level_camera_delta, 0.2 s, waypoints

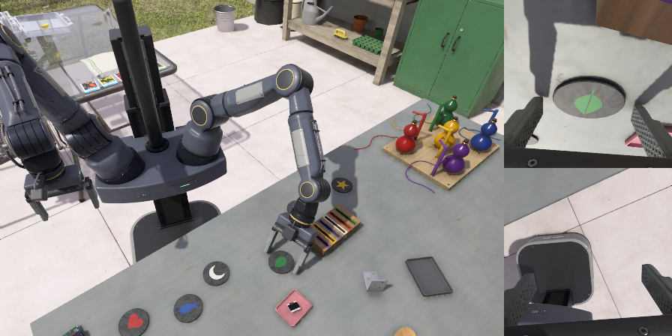R -456 654 546, 0 100 0, -94 0 -33, 110. L 87 844 523, -37 83 -43, 76 0 -65, 92. Base. Camera 1663, 0 68 73, 100 0 0

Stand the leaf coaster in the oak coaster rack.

R500500500500500500500 L500503499498500501473 B500500500
